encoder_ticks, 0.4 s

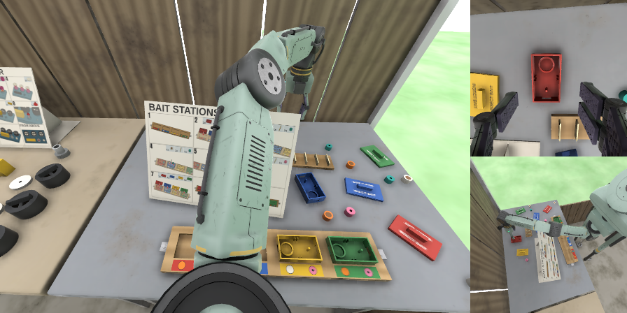R joints 12 121 133 47 -141 -86 151, 806 -331 130, 0 0 -100, -28 -96 0, 74. Torso joints 613. Base. Camera 235 -14 524, 69 -12 -72, -17 -98 0
2185,3425,3559,2586,446,1074,3770,74,613,0,0,2048

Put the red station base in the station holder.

2164,3412,3538,2627,472,1106,3752,74,612,0,0,2048
